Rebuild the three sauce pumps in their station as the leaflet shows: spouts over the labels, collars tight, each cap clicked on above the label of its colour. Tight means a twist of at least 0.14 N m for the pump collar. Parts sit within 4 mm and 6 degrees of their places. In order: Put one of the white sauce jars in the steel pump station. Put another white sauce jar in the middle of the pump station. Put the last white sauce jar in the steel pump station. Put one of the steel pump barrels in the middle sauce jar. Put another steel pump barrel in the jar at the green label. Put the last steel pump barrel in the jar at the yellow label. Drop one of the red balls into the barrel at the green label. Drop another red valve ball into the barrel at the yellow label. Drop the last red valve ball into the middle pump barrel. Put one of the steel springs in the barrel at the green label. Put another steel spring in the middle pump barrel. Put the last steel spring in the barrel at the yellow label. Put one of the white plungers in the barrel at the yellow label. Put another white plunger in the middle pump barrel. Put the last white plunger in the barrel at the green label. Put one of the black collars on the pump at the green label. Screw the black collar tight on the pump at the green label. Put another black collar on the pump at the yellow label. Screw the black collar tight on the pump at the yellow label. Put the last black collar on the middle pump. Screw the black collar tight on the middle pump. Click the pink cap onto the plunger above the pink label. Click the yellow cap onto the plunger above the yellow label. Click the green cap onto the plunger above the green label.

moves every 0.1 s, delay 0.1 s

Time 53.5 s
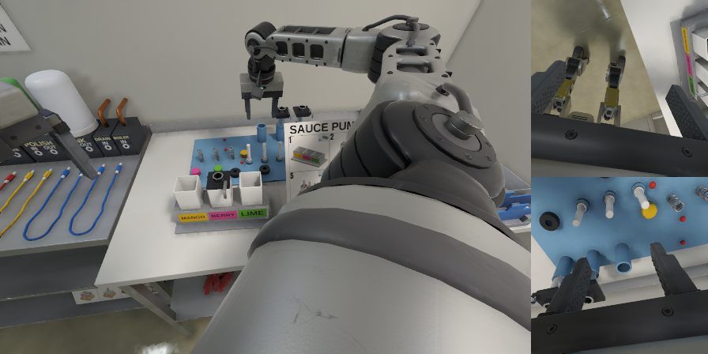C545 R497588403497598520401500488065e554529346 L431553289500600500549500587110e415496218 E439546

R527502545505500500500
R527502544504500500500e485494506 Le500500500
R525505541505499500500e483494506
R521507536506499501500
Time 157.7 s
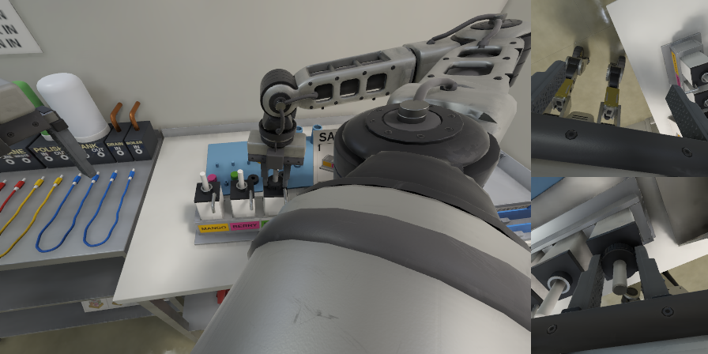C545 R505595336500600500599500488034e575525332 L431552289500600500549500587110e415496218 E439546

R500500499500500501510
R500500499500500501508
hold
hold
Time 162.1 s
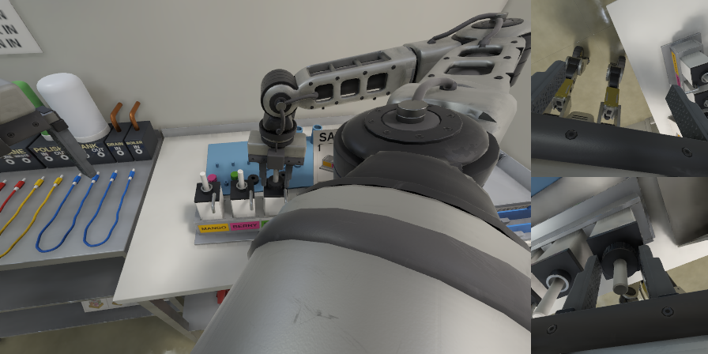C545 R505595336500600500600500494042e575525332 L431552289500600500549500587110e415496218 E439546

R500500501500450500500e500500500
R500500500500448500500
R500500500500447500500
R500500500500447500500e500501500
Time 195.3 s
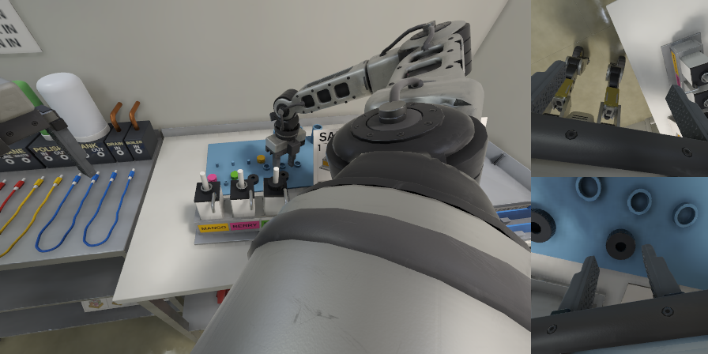C545 R514622376500600500580500560048e564528341 L431552289500600500549500587110e415496218 E439546

hold
hold
R500508500
R501516501
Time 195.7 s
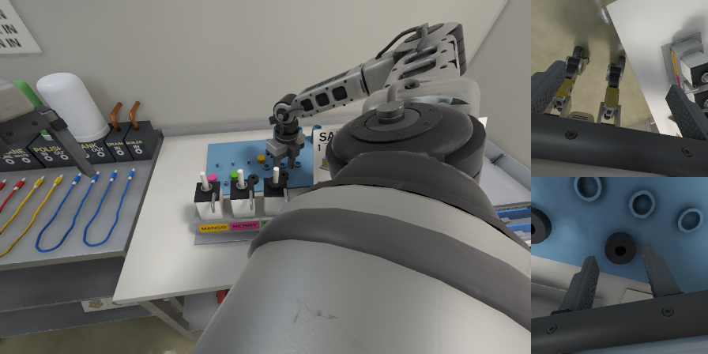C545 R514623376500600500579500561048e563529342 L431552289500600500549500587110e415496218 E439546

R501517501
R500513500
hold
R500502500
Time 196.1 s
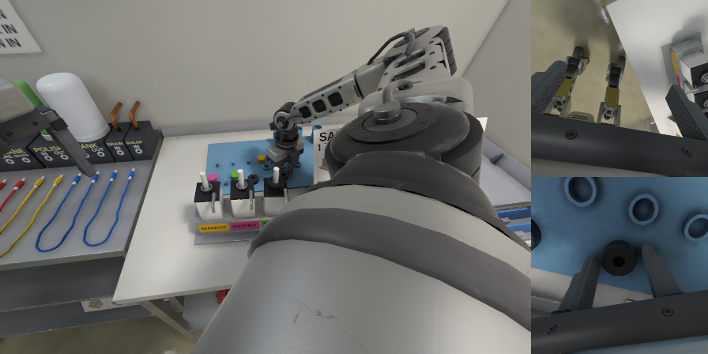C545 R514630376500600500579500561048e560530343 L431552289500600500549500587110e415496218 E439546

hold
hold
R500500500500500500460
R500500500500500500460
R500500500500500500460
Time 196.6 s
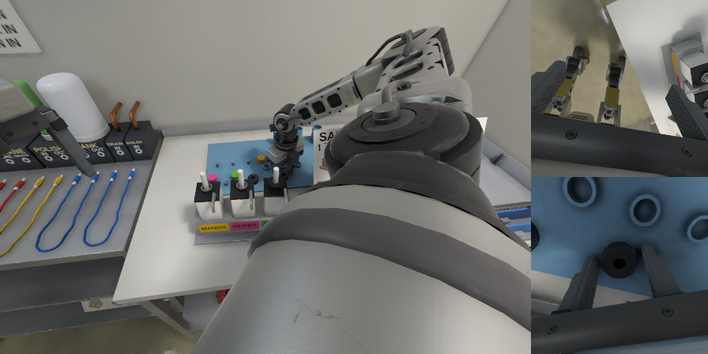C545 R514630376500600500579500561043e560531343 L431552289500600500549500587110e415496218 E439546

R500500500500500500490
R500500500500500500490
R500500500500500500490
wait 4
R500493500
R499485499500499500500
R495478496500493500500
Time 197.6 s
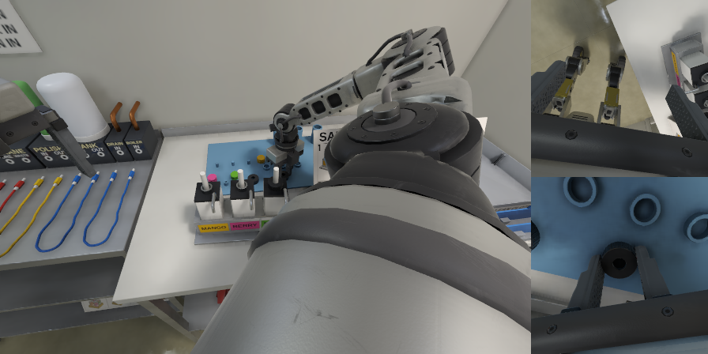C545 R514629376500600500579500561035e561530343 L431552289500600500549500587110e415496218 E439546

R491474491500486500500
R483470485500483500500
R476468479500483500500e506499497
R472468475500484500500e502502500
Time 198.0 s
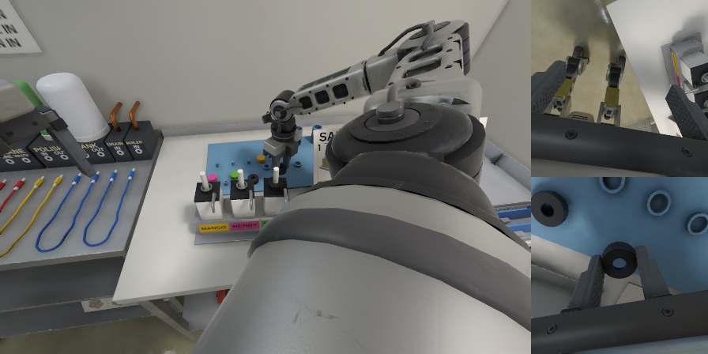C545 R510618372500600500568500574035e564528341 L431552289500600500549500587110e415496218 E439546

R470469473500484500500e497502502
R470471473499483500500e493502505
R471472474499482500500
R471472474499482500500
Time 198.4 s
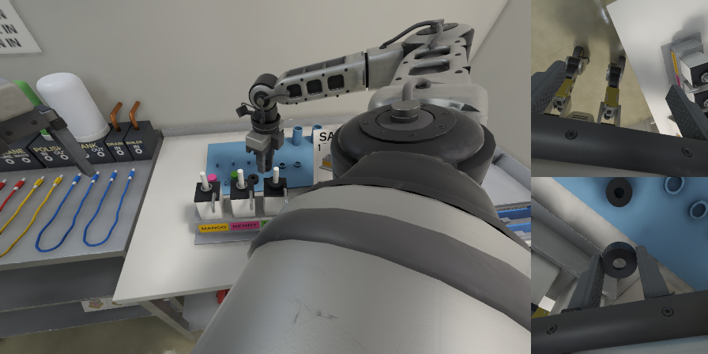C545 R497605361500600500548500588035e564528341 L431552289500600500549500587110e415496218 E439546

R471471474500482500500
R471472474500482500500
R471472474500482500500
R471471473499483500500
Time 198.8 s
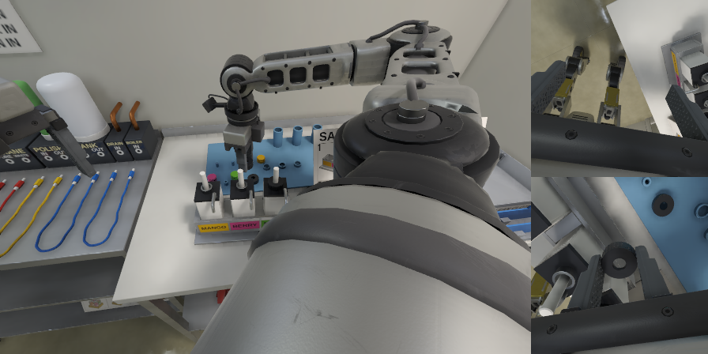C545 R485592350500600500523500597035e557530345 L431552289500600500549500587110e415496218 E439546

R471471474500483500500
R470471473500484500500e464498512
R470473473500485500500e463496511
R476482479500484500500e469496508
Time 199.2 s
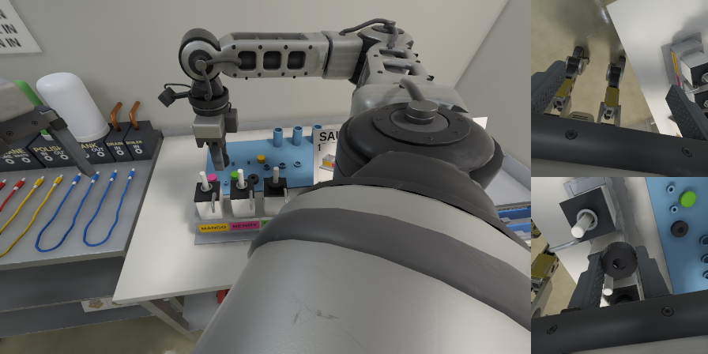C545 R473580339500600500497500600035e544530350 L431552289500600500549500587110e415496218 E439546

R484492486499484500500e479498504
R492497493499490500500
R498499498500496500500
hold
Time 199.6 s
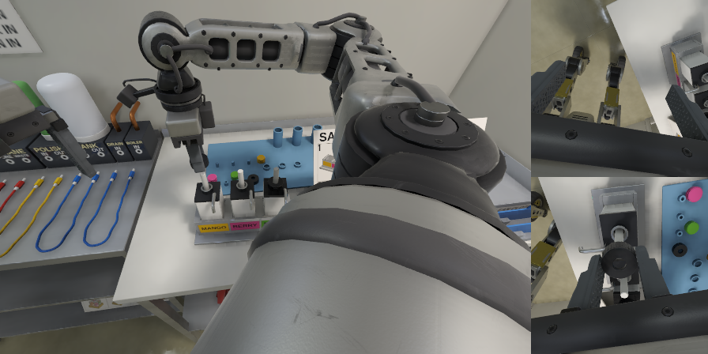C545 R465575332500600500477500597035e534529352 L431552289500600500549500587110e415496218 E439546

hold
R500514500
R500526500
R500527500
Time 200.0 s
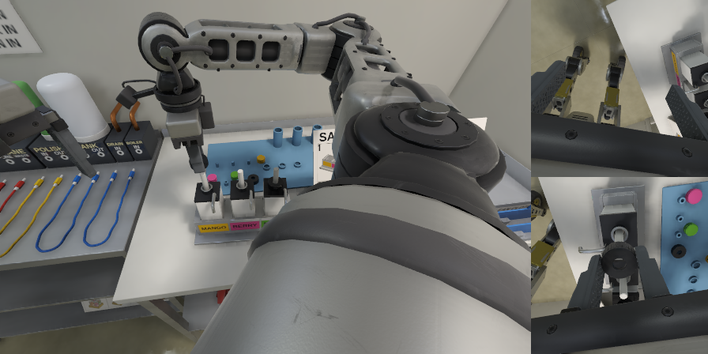C545 R465577332500600500476500597035e534530352 L431552289500600500549500587110e415496218 E439546

R500521500
R500521500
R500522500
R500514500
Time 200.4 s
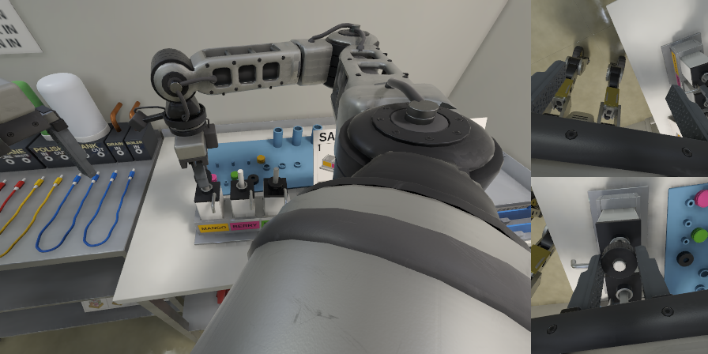C545 R465587332500600500476500597035e535532352 L431552289500600500549500587110e415496218 E439546

hold
R500500500
hold
hold
R500502501
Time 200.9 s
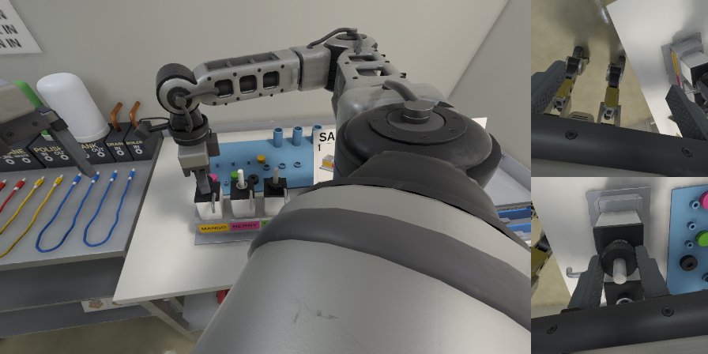C545 R465591332500600500476500597035e535533351 L431552289500600500549500587110e415496218 E439546

R500505501
R500507500
R500508500
R500506500
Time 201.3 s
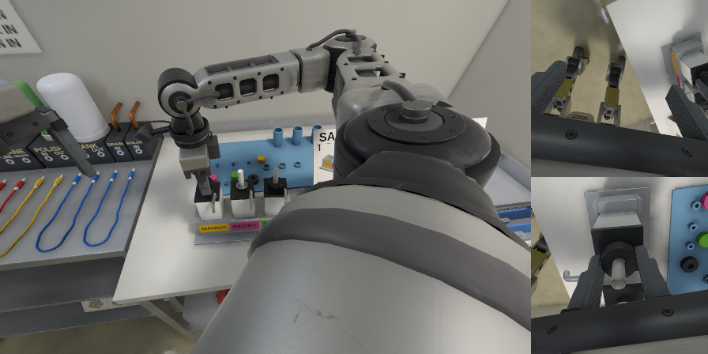C545 R465593332500600500476500597035e535534351 L431552289500600500549500587110e415496218 E439546

R500502500
hold
hold
R500501500500521500500
R500501500500542500500
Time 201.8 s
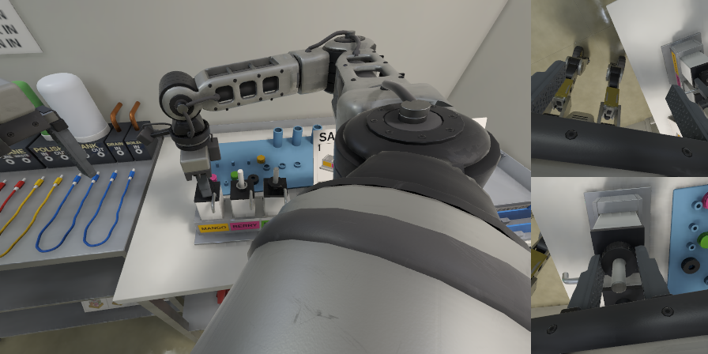C545 R465594332500600500479500598035e535534352 L431552289500600500549500587110e415496218 E439546

R500501500500552500500
R500501500500553500500e499499500
R500501500500553500500
R500501500500553500500
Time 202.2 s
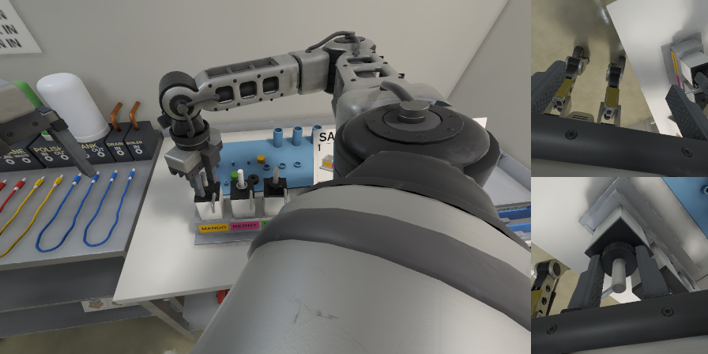C545 R465594332500600500551500586035e535534351 L431552289500600500549500587110e415496218 E439546

R500501500500553500500
R500501500500553500500
R500501500500552500500
R500501500500549500500e499499500
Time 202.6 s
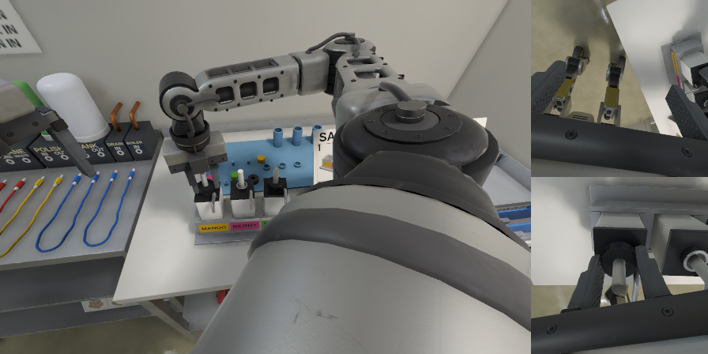C545 R465594332500600500597500526035e535535351 L431552289500600500549500587110e415496218 E439546

R500501500500531500500
R500501501500512500500
hold
hold
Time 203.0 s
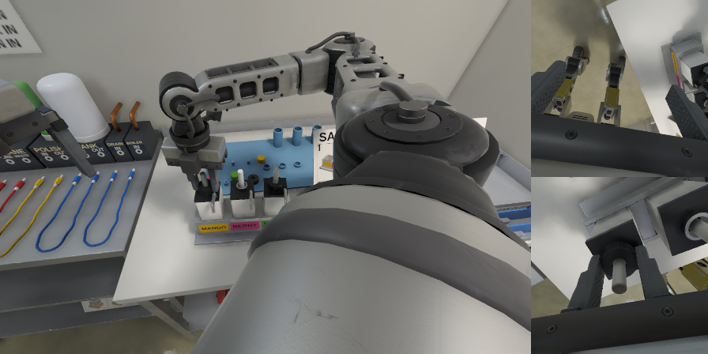C545 R465594332500600500599500489035e535535352 L431552289500600500549500587110e415496218 E439546

R500501500500500500510
R500501500500500500507
hold
hold
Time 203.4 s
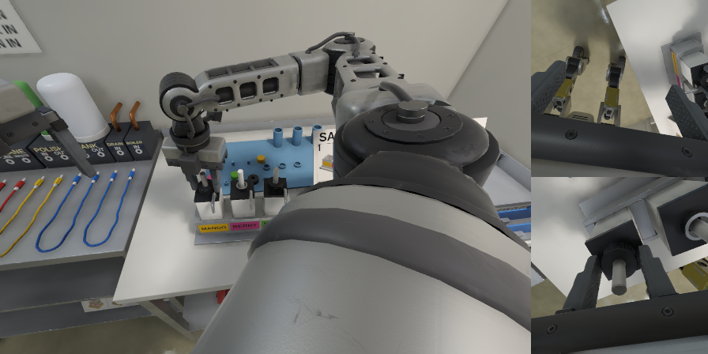C545 R465595332500600500599500488042e535535351 L431552289500600500549500587110e415496218 E439546

R500499500500496500500
R500500500500478500500
R500500500500459500500
R500500500500450500500
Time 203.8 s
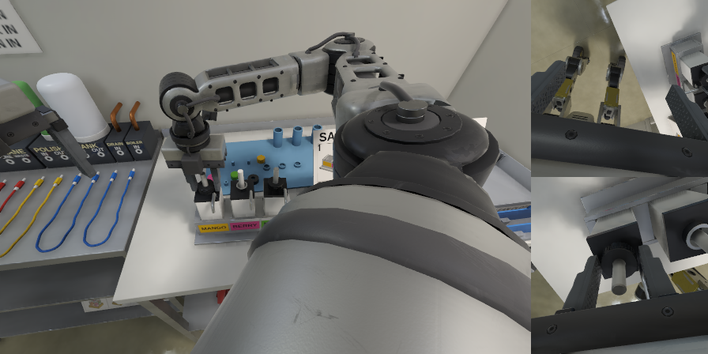C545 R465595332500600500600500510042e535535351 L431552289500600500549500587110e415496218 E439546

R500500500500448500500
R500500500500448500500e499498500
R500500500500448500500
R500500500500448501500
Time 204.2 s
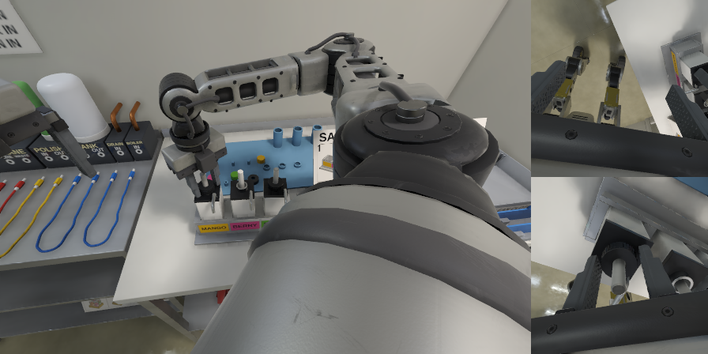C545 R465595332500600500565500576042e535535351 L431553289500600500549500587110e415496218 E439546

R500500500500448501500
R500500500500447500500
R500500500500451500500
R500500500500469500500
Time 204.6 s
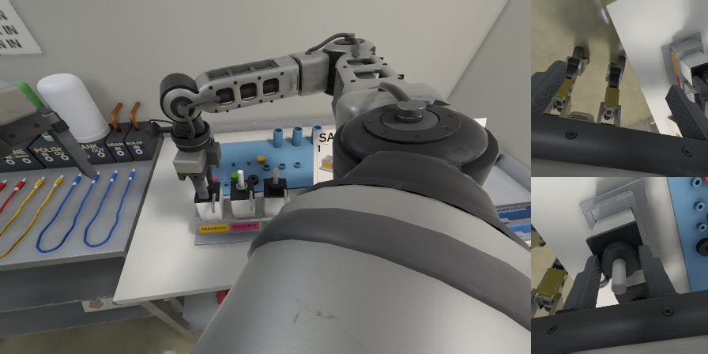C545 R465595332500600500494500600042e535535351 L431553289500600500549500587110e415496218 E439546

hold
hold
R500500500500500500500
hold
R500500500500500500485
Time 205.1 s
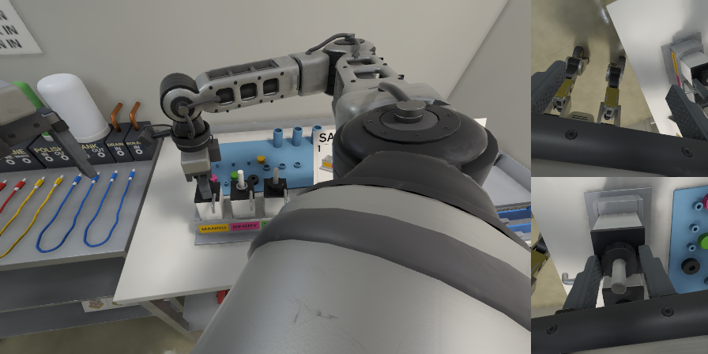C545 R465595332500600500476500597042e535535351 L431553289500600500549500587110e415496218 E439546

hold
hold
hold
R500500500500504500500e500495501
R500500500500521500500
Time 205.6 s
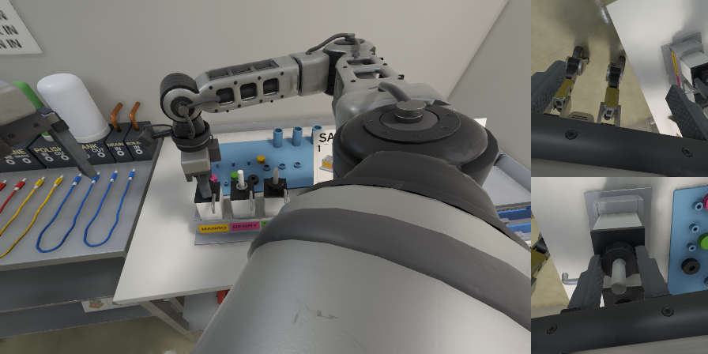C545 R465595332500600500476500597035e535535351 L431553289500600500549500587110e415496218 E439546

R500500500500541500500
R500500500500550500500
R500500500500552500500
R500500500500552500500
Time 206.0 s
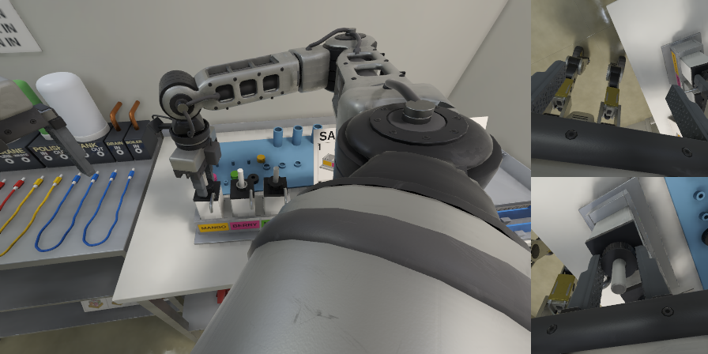C545 R465594332500600500525500597035e535533351 L431552289500600500549500587110e415495218 E439546

R500500500500552500500
R500500500500553500500
R500500500500553500500
R500500500500552500500e499498500
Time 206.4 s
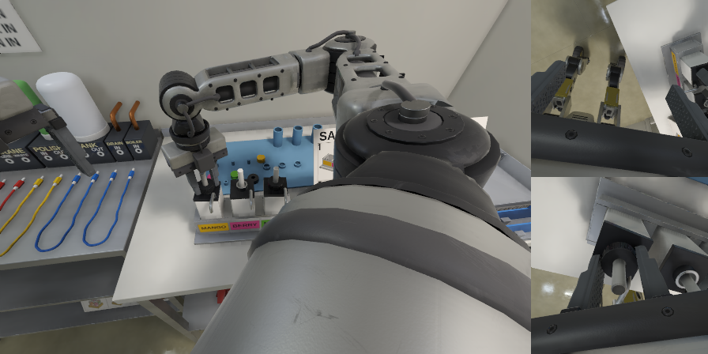C545 R465594332500600500585500552035e535534351 L431552289500600500549500587110e415495218 E439546

R500500500500548500500
R500500500500531500500
R500500500499512500500
hold
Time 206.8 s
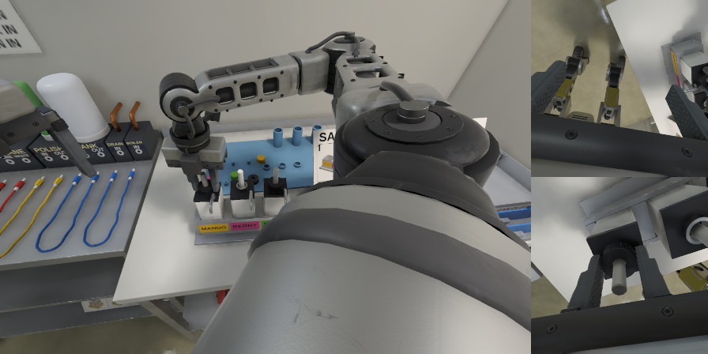C545 R465595332500600500600500491035e535535351 L431552289500600500549500587110e415496218 E439546

R500500500500500500500
hold
R500500500500500500510
R500500500500500500507
hold
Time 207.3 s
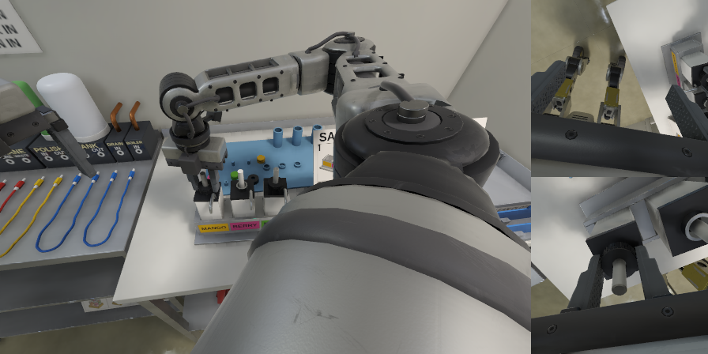C545 R465595332500600500599500489043e535535351 L431552289500600500549500587110e415496218 E439546

hold
R500500500500496500500
R500500500500478500500
R500500500500460500500
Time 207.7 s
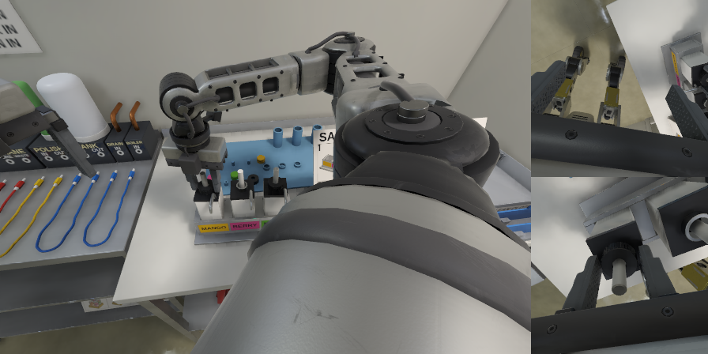C545 R465595332500600500600500491042e535535351 L431552289500600500549500587110e415496218 E439546

R500500500500450500500
R500500500500448500500
R500500500500448500500
R500500500500448500500
